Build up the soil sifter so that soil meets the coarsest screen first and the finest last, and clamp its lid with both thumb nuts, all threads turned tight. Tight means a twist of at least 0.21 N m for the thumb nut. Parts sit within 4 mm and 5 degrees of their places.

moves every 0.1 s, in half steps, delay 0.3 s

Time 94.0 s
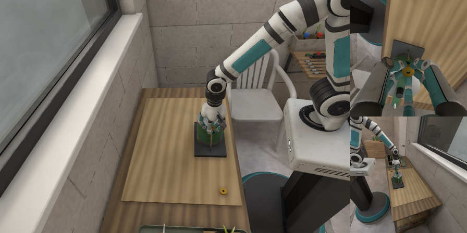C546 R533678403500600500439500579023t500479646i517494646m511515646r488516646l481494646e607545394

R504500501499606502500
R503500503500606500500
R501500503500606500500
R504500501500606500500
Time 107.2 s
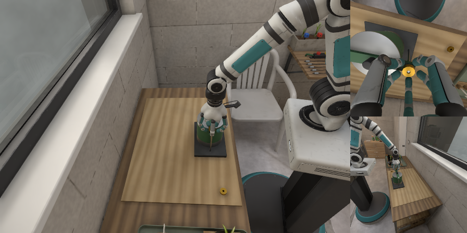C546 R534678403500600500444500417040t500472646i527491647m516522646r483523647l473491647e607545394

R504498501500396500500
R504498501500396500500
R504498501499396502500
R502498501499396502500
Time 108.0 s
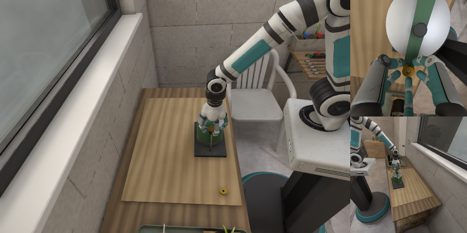C546 R533678403500600500583500444040t500472646i527491647m516522646r483523647l473491647e607545394

hold
R502498501499500502500i499500500m500501501r500499500
Rt500503500i496502500m498498501r503496500l504501500
R504498501500500500500t500505500i494502500m497497500r503495500l505502500
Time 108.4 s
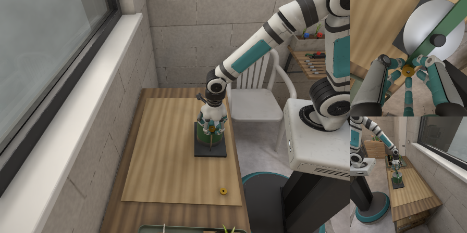C546 R533678403500600500594500466040t500472646i527491647m516522646r483523647l473491647e607545394

Ri494502500m497495500r503495500l505502500
Rt500505500i494502500m497495500r504495500l505502500
Rt500505500i494502500m497496500r504495500l505501500
Rt500499500i494502500m497495500r504495500l505501500
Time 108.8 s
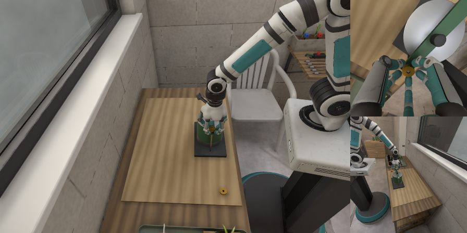C546 R534678403500600500594500466032t500477646i522493647m514520647r486519647l477493647e607545394

Rt500499500i499500499m496495500r501499499l501500500
Rt500505498i493502496m497495497r505494496l506502497
R501500503t500511496i486505492m493490493r509488492l513504493
Rt500515493i479507488m489485488r512483488l519506489
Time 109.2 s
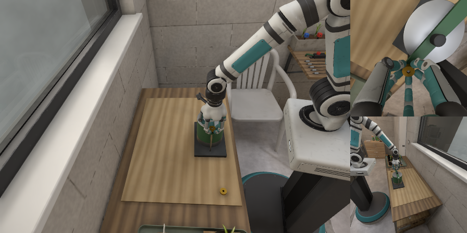C546 R534678403500600500594500466027t500477647i519494648m512516648r488517648l480493648e607545394

R501498503500528500500r512483488l519506489
R502498501500570500500
R502498501500598500500
R502498501500604500500i481508489r511482488
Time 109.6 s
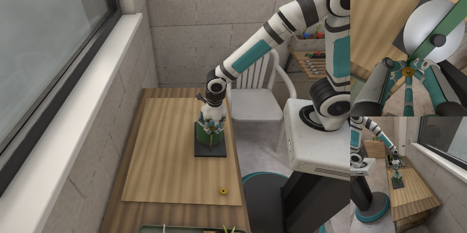C546 R534678403500600500591500458023t500480647i518493647m511515646r489516647l481494647e607545394

R501498503500606500500
R501498503500606500500
R501498503500606500500i481509489r510482489
R501498503500606500500
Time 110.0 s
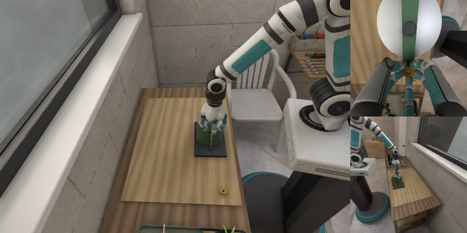C546 R534678403500600500537500407023t500480646i518493647m511515646r489516647l481495647e607545394

R501498503500606500500
R501498503500606500500
R501498503500606500500
R503498503500606500500
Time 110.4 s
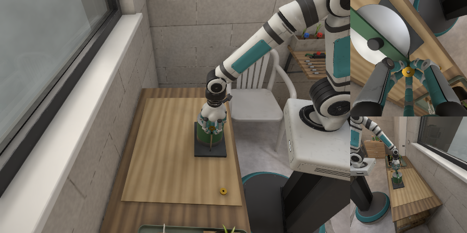C546 R533678403500600500459500409023t500480646i518494647m511515646r489516647l481495647e607545394

R503498503499606502500
R503498503499606502500
R503498503500606500500
R503498503500606500500t500513493i482509488m489486490r509481489l519504489
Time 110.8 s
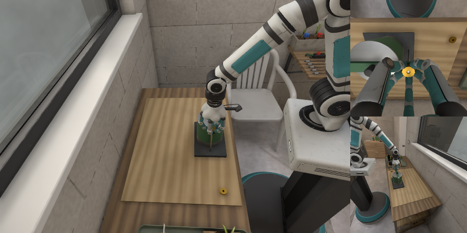C546 R533678403500600500406500465023t500480646i518494647m511515646r489516647l481495647e607545394

R503498503500606500500
R503498503500606500500
R503498503500606500500
R504498501500604500500
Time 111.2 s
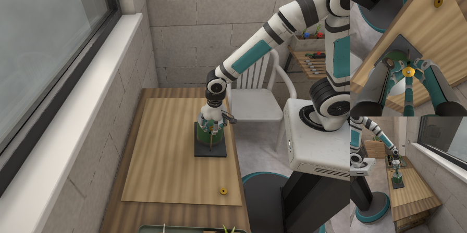C546 R533678403500600500410500543023t500480646i518494647m511516646r489516647l482494647e607545394

R504498501500604500500
R504498501500606500500l518506490
R504498501499606502500
R504498501499606502500
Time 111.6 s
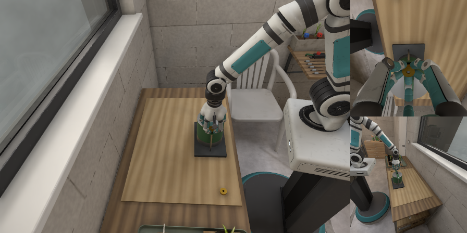C546 R533678403500600500467500594023t500480646i518495647m510516646r488516647l482494647e606545394

R504498501500606500500
R504498501500606500500
R504498501500606500500m491485490l518506489
R504498501500606500500
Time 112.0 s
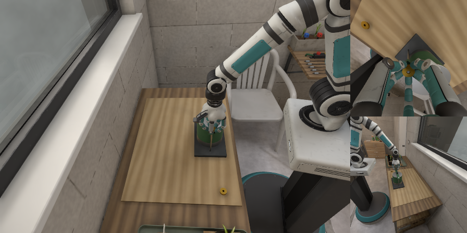C546 R533678403500600500545500589023t500480646i518495647m510516646r488516647l481494647e607545394

R504498501500606500500
R504498501500592500500
R502498501500554500500
hold
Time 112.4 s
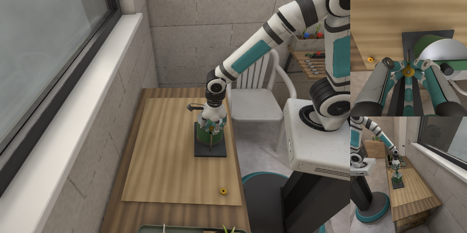C546 R533679403500600500595500530023t500480646i518495647m511516646r488516647l481494647e607545394

hold
R502498501500502500500i484508490m492487492r510484490l516506491
R502498501500504500500t500506497i492504496m496494497r505492496l507503496
R504498501499504502500t500499500i500500501m499500500r500499500l500499500
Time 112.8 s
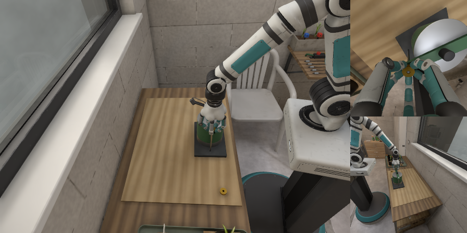C546 R533679403500600500600500507023t500480646i518495647m511516646r489516647l481494647e606545394

R504498501i501500500m500500499r499500500l500499500
R502498501500488500500t500499500m500500499l500499500
R502500501500468500500i501500499m500501500r499500500l500500499
R502500501500436500500t500499499i501500499m501501499r499501499l498500499
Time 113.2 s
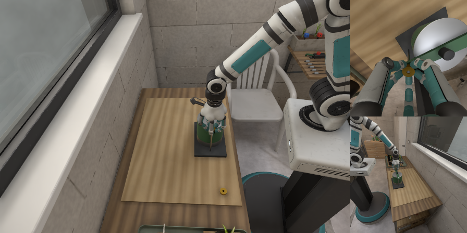C546 R534678403500600500600500505026t500478647i519494648m512517647r488518648l480494647e607545394

R504498501500410500500t500494499i506498499m504504499r496505499l494499499
R501498503500400500500t500493500i508497499m506505499r496506499l492498500
R501498503500396500500t500496501i506497500r497504500l495498501
R504498501500396500500i503499500m502502501
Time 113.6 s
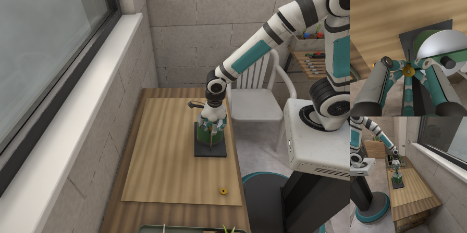C546 R534679403500600500588500547031t500476646i522494647m513519646r487519647l478493646e607545394

R504498501499396502500
R502498501499396502500i499500500l501500500
R502498501500396500500
R502498501500396500500
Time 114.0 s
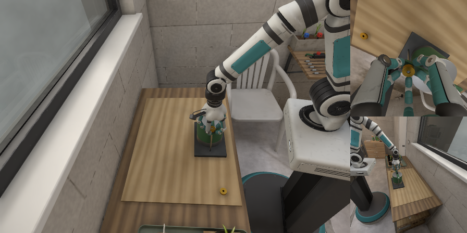C546 R533679403500600500529500596040t500472647i527491646m517523646r484522647l473491647e607545394

R503498503500396500500
R503498503500396500500
R502498501500396500500
R502498501500396500500
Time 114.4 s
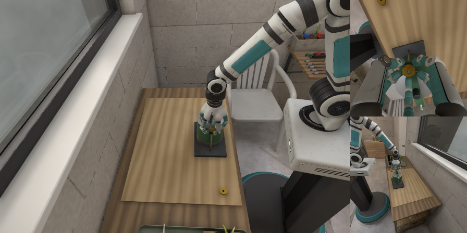C546 R533678403500600500453500588040t500472647i526491646m517523647r484523647l473491647e607545394

R502498501500396500500
R503498503500398500500
R503500503500398500500
R504500501500396500500
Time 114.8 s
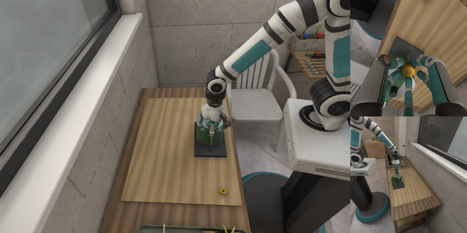C546 R533678403500600500404500529040t500472647i526491646m517523647r484523647l473491647e607545394

R502498501500396500500
R502498501500396500500
R502498501500396500500
R502498501500396500500
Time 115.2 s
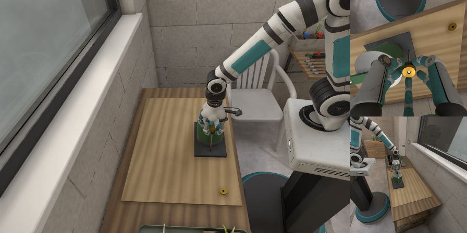C546 R533679403500600500411500454040t500472647i526491646m517523647r484523647l473491647e607545394

R502498501500396500500
R504498501500396500500
R503498503500396500500
R503498503499396502500
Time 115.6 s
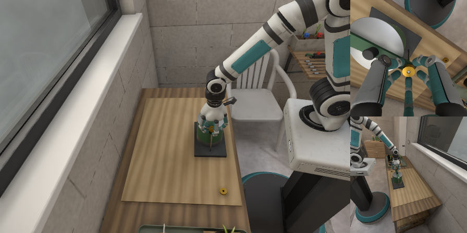C546 R533679403500600500470500405040t500472647i526491646m517523647r484523647l473491647e606545394

R502498501499396502500
R502498501500396500500
R502498501500396500500
R504498501500398500500
